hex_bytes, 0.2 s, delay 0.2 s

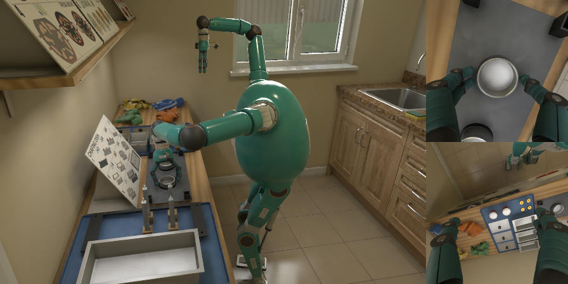R -55 364 1726, 0 100 0, -10 0 -99, 126, tips 0 -75 146, 12 74 147, -12 74 147. L -214 740 1154, 9 97 -21, -91 0 -41, 80, tips 0 50 145, 12 -47 147, -12 -47 147. Base. Camera 775, -1 43 90, 100 1 0

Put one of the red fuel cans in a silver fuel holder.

80080080080080080000080080080080080080080080080080A8007D880080080059E800800800800800800800800800800800800
